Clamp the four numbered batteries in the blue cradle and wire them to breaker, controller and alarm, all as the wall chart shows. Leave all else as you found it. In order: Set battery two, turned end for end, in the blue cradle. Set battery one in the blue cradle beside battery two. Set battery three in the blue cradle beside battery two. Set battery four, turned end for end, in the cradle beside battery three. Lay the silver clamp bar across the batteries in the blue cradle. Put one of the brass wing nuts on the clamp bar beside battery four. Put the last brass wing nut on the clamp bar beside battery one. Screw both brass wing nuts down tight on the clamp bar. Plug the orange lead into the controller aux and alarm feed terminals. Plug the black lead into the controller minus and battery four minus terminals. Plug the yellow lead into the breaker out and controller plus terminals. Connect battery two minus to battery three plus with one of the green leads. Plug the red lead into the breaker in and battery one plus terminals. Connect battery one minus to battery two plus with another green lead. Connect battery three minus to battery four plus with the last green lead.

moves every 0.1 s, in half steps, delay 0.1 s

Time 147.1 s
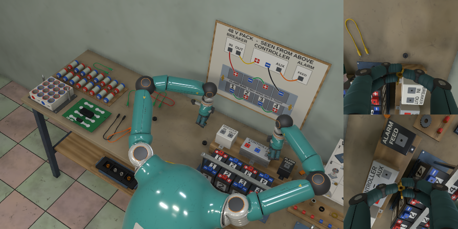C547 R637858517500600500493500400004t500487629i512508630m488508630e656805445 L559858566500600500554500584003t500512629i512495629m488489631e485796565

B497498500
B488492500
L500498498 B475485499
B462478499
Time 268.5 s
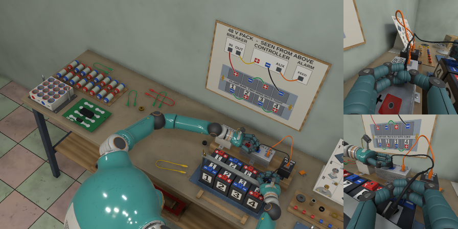C547 R631864496515520597599492487000t500503623i512495627m488493626e581863379 L627866537594523475474499403000t500501624i512498632m488503627e499857567

hold
Lt500508504
Lm500491505
hold
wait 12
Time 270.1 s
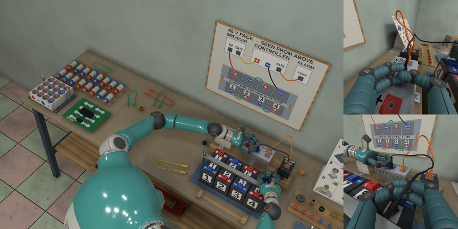C547 R631864496515520597599492487000t500503623i512495627m488493626e581863379 L627866537594523475474499403000t500502623i512499632m488503626e499857567

hold
hold
hold
hold
hold
hold
Lm500491504
hold
hold
Lm500491505
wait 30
R500498498496500500500t500512491m500490492 L496500496t500508504
R500498498494500500500t500502497i500498497m500500497 L492498496500500498500t500513505i500497499m500485506
R500498496494500500500t500484505i500516502m500519503 L488496496t500521506i500487499m500476506
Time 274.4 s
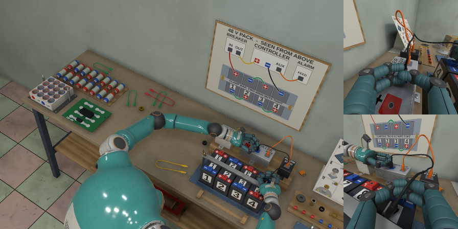C547 R631865496515521597599492487000t500503623i512495627m488493626e581862379 L627866537594523475474499403000t500502623i512498632m488503626e499857567

R500500496494500502500t500471506i500528503m500531504 L488494496502500496500t500526506i500483499m500469506
R502498498492500502500t500472507i500532504 L492496500t500519503i500482500m500476503
R502500498492500500500t500472509i500529506 L496500500t500508501m500489500
R502498498494500500500t500485503i500515502m500515502 L498498502t500501500m500498499
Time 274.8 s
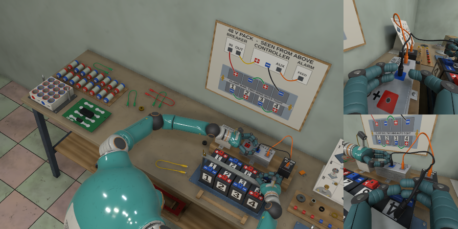C547 R631864495515526596599492487013t500484628i512514629m488514629e582859378 L625865536594521475474500403028t500525629i512484631m488477632e497860568

R502500500494500502500
R502500500494500502500 Lt500498501m500502500
R500500498494500500500 L500500500m500502500
R500498492494500500500t500500499
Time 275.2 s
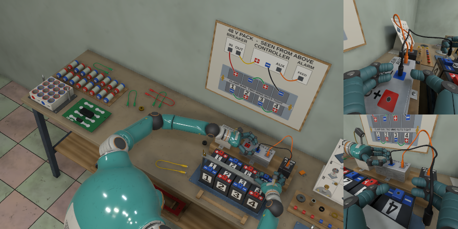C547 R632864495514530594599493487042t500470630i512528630m488528631e583856378 L624865536594521475474500403033t500526629i512478631m488475631e496859568

R500496488496500500500 Lt500498500
R498496480496500500500 Lm500501500
R496498474496500502500
R495492470496500502500
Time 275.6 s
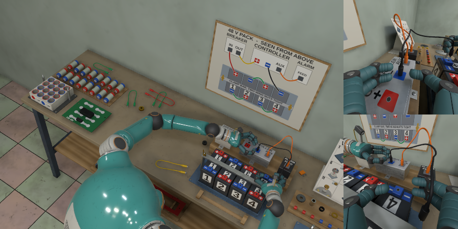C547 R631864492514534593599492488042t500470629i512529630m488529631e582854376 L624865536594521475474500403030t500525630i512478631m488476631e496860568

R495486466496500500500 Lt500499500m500501500
R495478462
R493472462
R495466468
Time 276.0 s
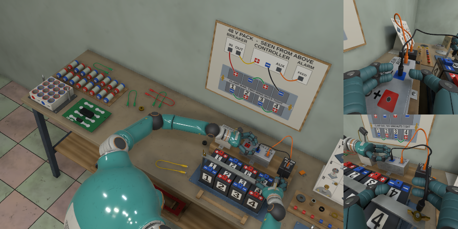C547 R630861485514536592599492488042t500470629i512529630m488529631e581850370 L624865536594521475474500403029t500524630i512478631m488477631e496860568

R496464476
R498478486
R500490496
hold
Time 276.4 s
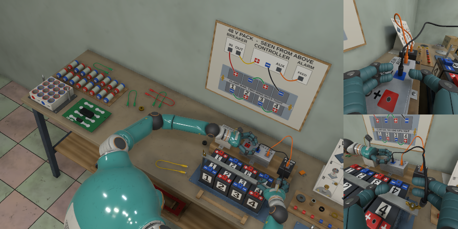C547 R629854479514536592599492488042t500470629i512529630m488529631e580847365 L624865536594521475474500403029t500523630i512478631m488477631e496859568

R500500500
hold
hold
hold
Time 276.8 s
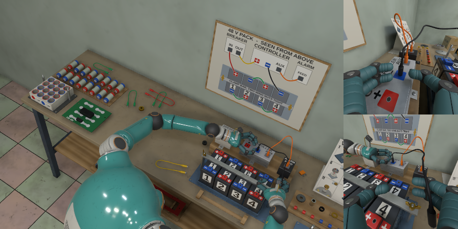C547 R630854479514536592599492488042t500470629i512529630m488529631e580847365 L624865536594521475474500403029t500523630i512478631m488477631e496860568

hold
hold
hold
hold
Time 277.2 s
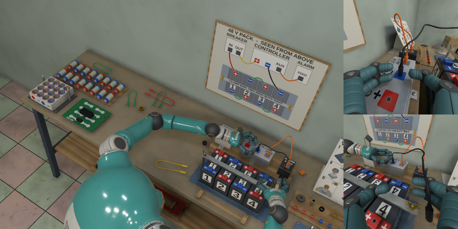C547 R630854479514536592599492488042t500470629i512529630m488529631e580847365 L624865536594521475474500403029t500523630i512478631m488477631e496860568

L510502498500500498500t500495500i500505500m500505500
L518504498
L518504496i500505500m500506500
L514502498t500497500i500505500m500506500
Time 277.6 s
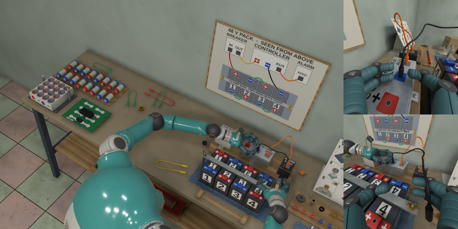C547 R630854479514536592599492488042t500470629i512529630m488529631e580847365 L626865536595520475474500403022t500520630i512481631m488480631e498859567

L510504500i500505500m500506500
L506502500t500497500i500505500m500506500
Lt500497500i500505500m500506500
Lt500496500i500505500m500506500
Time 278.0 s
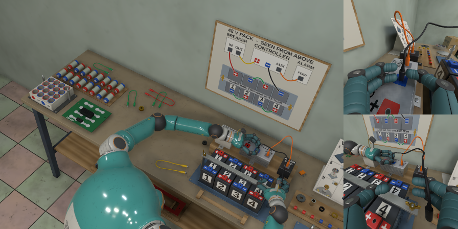C547 R630854479514536592599492488042t500470629i512529630m488529631e580847365 L629866536595520475474500403013t500517630i512486631m488487631e500859566

L500498500t500501500i500505500m500506500
Li500505500m500500499
Li500505500
Lt500490495i500506496m500509495
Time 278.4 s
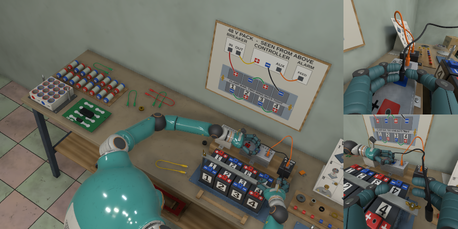C547 R630854479514536592599492488042t500470629i512529630m488529631e580847365 L629866536595521475475500403008t500517630i512492631m488491632e500859566

Lt500481488i500512491m500516490
Lt500476482i500517486m500521486
Lt500477483m500521486
Li500517488
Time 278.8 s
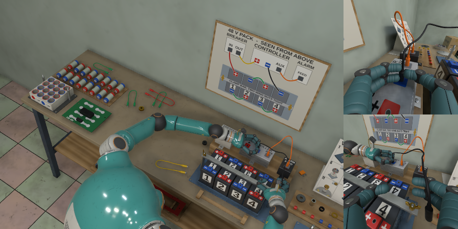C547 R630854479514536592599492488042t500470629i512529630m488529631e580847365 L629866536595520475475500403004t500513628i512494630m488491631e500859566

Lm500522486
Lt500478483i500518488
hold
hold
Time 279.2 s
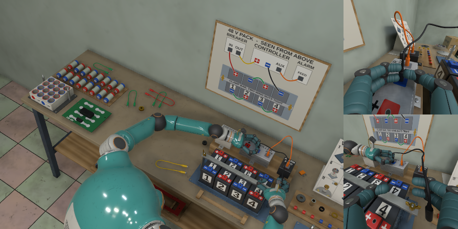C547 R630854479514536592599492488042t500470629i512529630m488529631e580847365 L629866536595520475475500403003t500513629i512494630m488491631e500859566

L500496498
L500494498
L500490498t500477482i500519486m500523484
L500486498
L500480498
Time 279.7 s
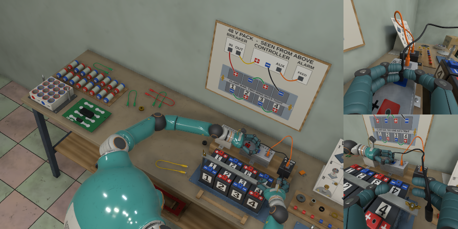C547 R630854479514536592599492488042t500470629i512529630m488529631e580847365 L629866536595521475475500403003t500512629i512493630m488491632e500859566

L500476498
L500474500
L498494502
L500482504
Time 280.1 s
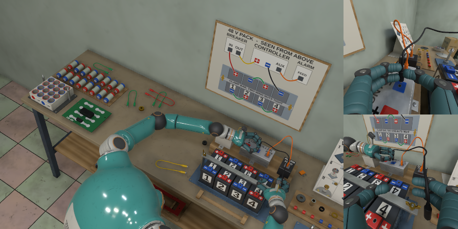C547 R629854479514536592599492488042t500470629i512529630m488529631e580847365 L629861535595520475474500403003t500512629i512494630m488491632e501857566

L500470502
L500454500
L498438496
L496416490
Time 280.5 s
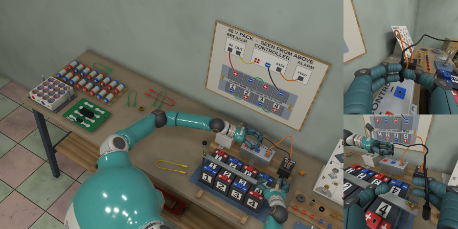C547 R630854479514536592599492488042t500470629i512529630m488529631e580847365 L628852535595520475474500403003t500512629i512494630m488491632e501853567

L494400484
L494386474500504500500
L493384466500508502500
L491380462500510502500
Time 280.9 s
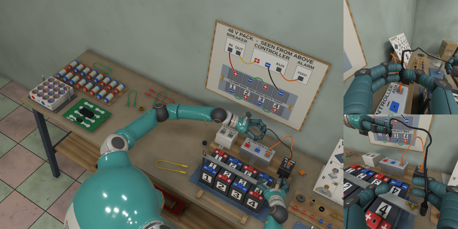C547 R630854479514536592599492488042t500470629i512529630m488529631e580847365 L627830531594520473472500404003t500512629i512494630m488491632e503843567

L489380460500508500500
L489382458500508500500
L485382460500508500500
L475382464500510500500
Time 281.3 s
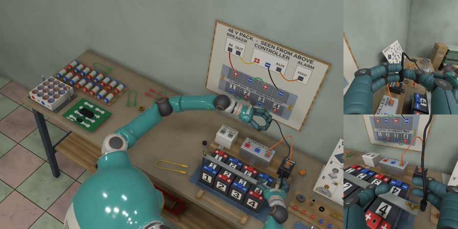C547 R630854479514536592599492488042t500470629i512529630m488529631e580847365 L624804522592521467466500406003t500512629i512494630m488491632e508828564

L461384471500510502500
L442394479500510502500
R498496500 L424406489500508500500
R488476504502500502500 L410430502500508500500
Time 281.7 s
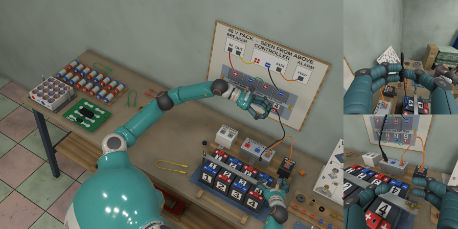C547 R630854479514536592599492488042t500470629i512529630m488529631e580847365 L614780515589522460459500409003t500512629i512494630m488491632e508814560

R478450508 L404450510500508500500
R466424511506500502500 L416468512500506500500
R456408513508498504500 L434478511500504500500
R450402515508498504500 L446482509500504502500
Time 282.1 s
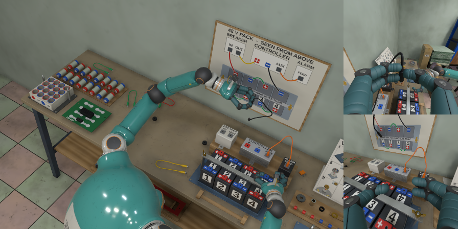C547 R624842481514533593599494488042t500470629i512529630m488529631e580842365 L595770517587522456455500411003t500512629i512494630m488491632e498810567

R446408517508500504500e500452498 L454484507500504502500
R440426519508500504500e496456492 L472490505
R436448519508500504500
R442474519
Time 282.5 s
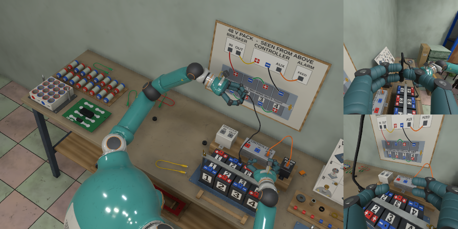C547 R611823485512528595599498488042t500470629i512529630m488529631e580832364 L586767518586523454453500412003t500512629i512494630m488491632e493809570

R450496517504498502500
R454506515504498502500
R458506513504500502500
R474504508
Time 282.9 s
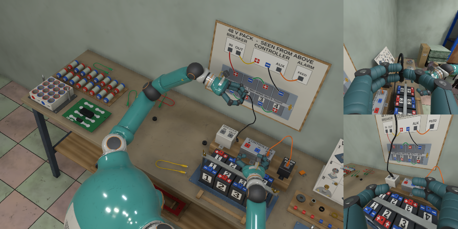C547 R600822489512525596599500488042t500470629i512529630m488529631e579829363 L587767518586523454453500412003t500512629i512494630m488491632e493809570

R492502502
hold
hold
hold
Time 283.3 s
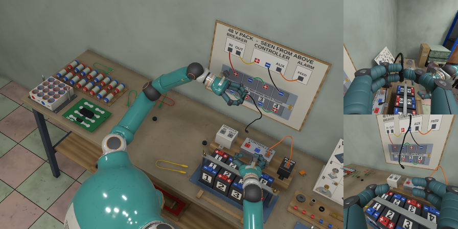C547 R598822489512524596599500488042t500470629i512529630m488529631e579828363 L587767518586523454453500412003t500512629i512494630m488491632e493809570

hold
hold
hold
hold
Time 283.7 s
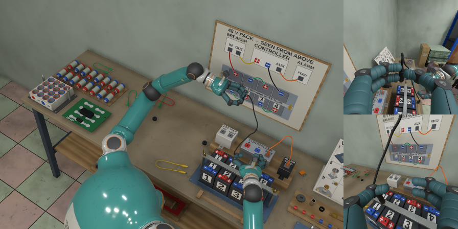C547 R598822489512525596599500488042t500470629i512529630m488529631e579829363 L587767518586523454453500412003t500512629i512494630m488491632e493809570

hold
hold
hold
hold
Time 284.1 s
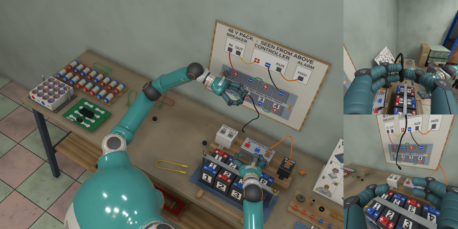C547 R598822489512525596599500488042t500470629i512529630m488529631e579829363 L587767518586523454453500412003t500512629i512494630m488491632e493809570

hold
hold
hold
hold
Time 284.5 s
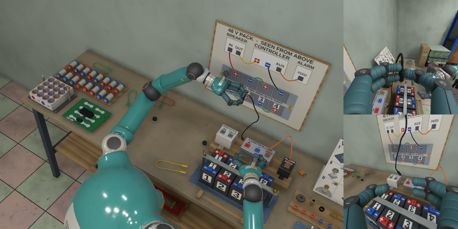C547 R598822489512525596599500488042t500470629i512529630m488529631e579829363 L587767518586523454453500412003t500512629i512494630m488491632e493809570

hold
hold
hold
hold
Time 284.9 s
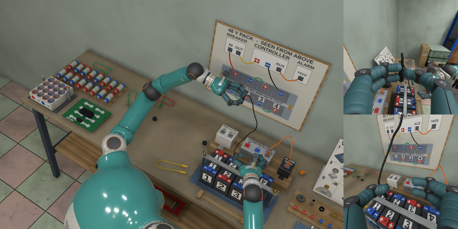C547 R598822489512525596599500488042t500470629i512529630m488529631e579829363 L587767518586523454453500412003t500512629i512494630m488491632e493809570

hold
hold
hold
hold
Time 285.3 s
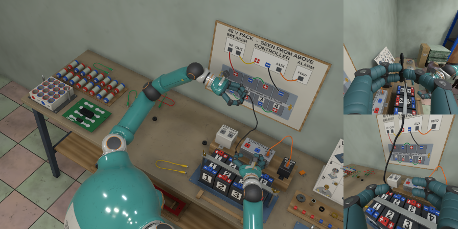C547 R598822489512525596599500488042t500470629i512529630m488529631e579829363 L587767518586523454453500412003t500512629i512494630m488491632e493809570

hold
hold
hold
hold
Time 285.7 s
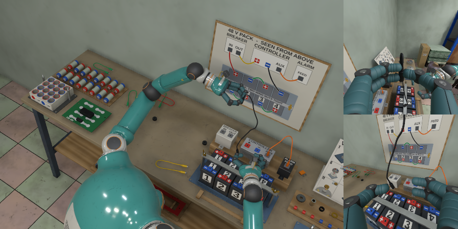C547 R598822489512525596599500488042t500470629i512529630m488529631e579829363 L587767518586523454453500412003t500512629i512494630m488491632e493809570

hold
hold
hold
hold
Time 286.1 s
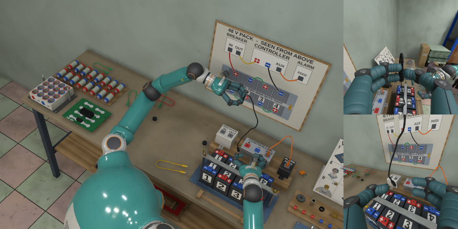C547 R598822489512525596599500488042t500470629i512529630m488529631e579829363 L587767518586523454453500412003t500512629i512494630m488491632e493809570

hold
hold
hold
hold
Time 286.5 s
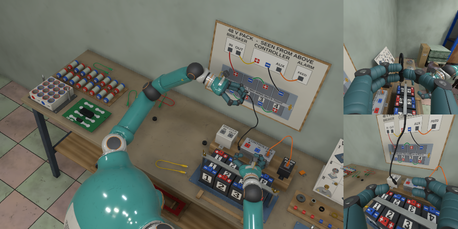C547 R598822489512525596599500488042t500470629i512529630m488529631e579829363 L587767518586523454453500412003t500512629i512494630m488491632e493809570

hold
hold
hold
hold
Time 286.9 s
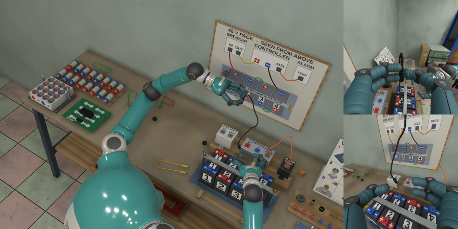C547 R598822489512525596599500488042t500470629i512529630m488529631e579829363 L587767518586523454453500412003t500512629i512494630m488491632e493809570

hold
hold
hold
hold
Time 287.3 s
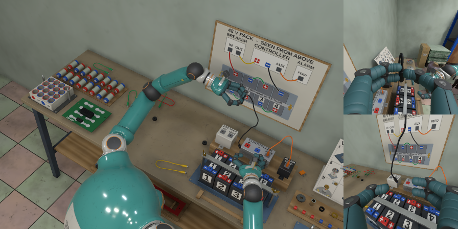C547 R598822489512525596599500488042t500470629i512529630m488529631e579829363 L587767518586523454453500412003t500512629i512494630m488491632e493809570

hold
hold
hold
hold
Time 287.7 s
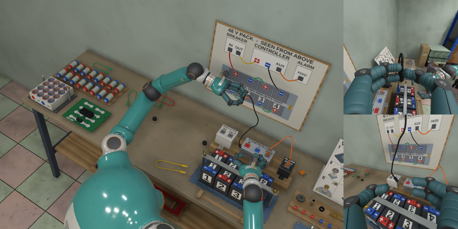C547 R598822489512525596599500488042t500470629i512529630m488529631e579829363 L587767518586523454453500412003t500512629i512494630m488491632e493809570

hold
hold
hold
hold
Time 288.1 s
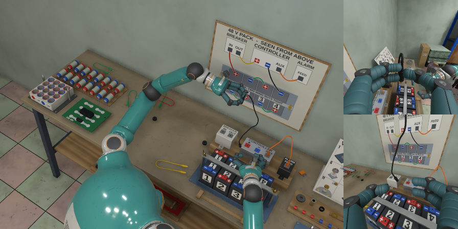C547 R598822489512525596599500488042t500470629i512529630m488529631e579829363 L587767518586523454453500412003t500512629i512494630m488491632e493809570

hold
hold
hold
hold
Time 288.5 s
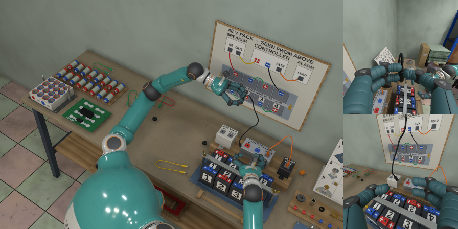C547 R598822489512525596599500488042t500470629i512529630m488529631e579829363 L587767518586523454453500412003t500512629i512494630m488491632e493809570

R497540532504496500500i500501500
R493580566510492498500
R493600580512492500500
R493590572510492500500
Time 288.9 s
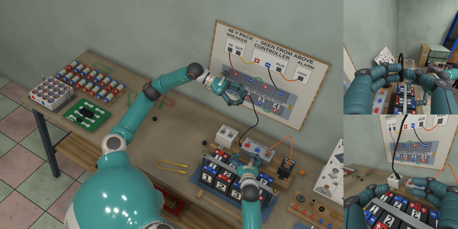C547 R597833498508520598600500492043t500470629i512529630m488529631e581835368 L587767518586523454453500412003t500512629i512494630m488491632e493809570

R493556542506494498500
R496518512
R498500500
hold
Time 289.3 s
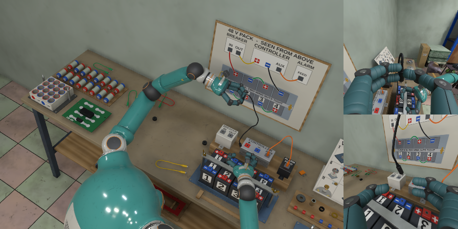C547 R596843506505516599600500495043t500470629i512529630m488529631e584844375 L587767518586523454453500412003t500512629i512494630m488491632e493809570

hold
hold
hold
R502496504504500496500
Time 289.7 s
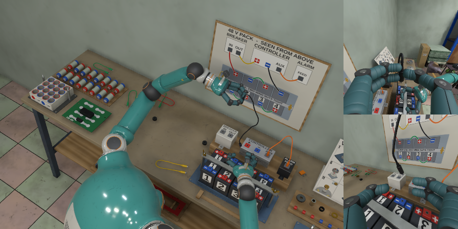C547 R596843506505516599600500495043t500470629i512529630m488529631e584844376 L587767518586523454453500412003t500512629i512494630m488491632e493809570

R502494510510500488500
R502492514514498482500 L500500500
R502490518516498478500
R500488520518498478500
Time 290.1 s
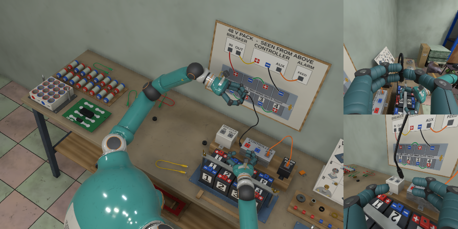C547 R596841508505508600599490496043t500470629i512529630m488529631e584846377 L587767518586523454453500412003t500512629i512494630m488491632e493809570

R502488518518498478500
R502492512510498486500
hold
hold
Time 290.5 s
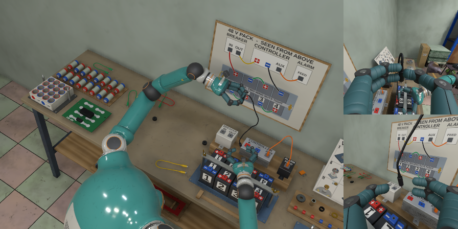C547 R596839512504498600597478496043t500470629i512529630m488529631e584848380 L587767518586523454453500412003t500512629i512494630m488491632e493809570

hold
R502496508508500490500t500506500i500495500m500495500
R502494516514498482500
R500494522510498486500i500495500m500495500
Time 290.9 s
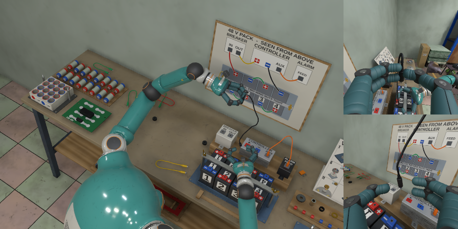C547 R596838513504494600596473495038t500472629i512528630m488527631e585848381 L587767518586523454453500412003t500512629i512494630m488491632e493809570

R500492524i500495500m500495500
R500498516t500502500i500495500m500495500
Ri500495500m500495500
Rt500503500i500495500m500495500
